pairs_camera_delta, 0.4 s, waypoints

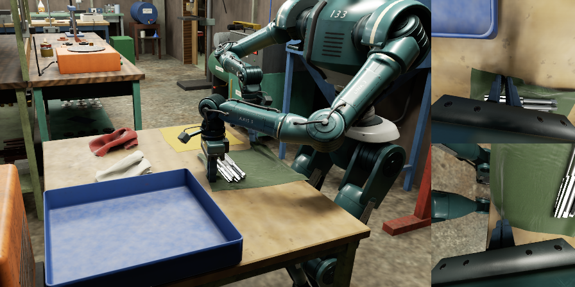R 129 -19 1325, 6 97 22, -72 19 -66, 2. L -11 95 1124, -2 93 37, -20 -37 91, 11. Base. Camera 518, 2 -93 -37

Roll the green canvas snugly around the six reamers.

R: position x=+0 y=+0 z=+0 rotation rx=-0.3 ry=+0.2 rz=-0.1 grip=-2 | L: position x=+0 y=+4 z=+1 rotation rx=+0.0 ry=+0.2 rz=-0.5 grip=-7 | base forward=+0 left=+0 turn_left=+0.0
